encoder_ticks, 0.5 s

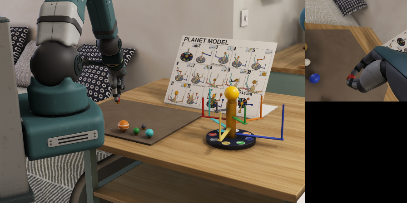R joints -53 29 123 -9 1, 357 418 936, -1 0 -100, 61 79 0, 4, tips 15 33 124, 16 58 125, 7 45 62. Torso joints 677. Base. Camera -169 -1032 1372, 40 87 -29, 91 -42 -3
1446,2379,3444,1948,2056,4,15,33,124,16,58,125,7,45,62,677,0,0,2048

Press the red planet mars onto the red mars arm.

1613,2324,3465,1986,2049,0,16,42,122,18,49,123,6,44,63,677,0,0,2048
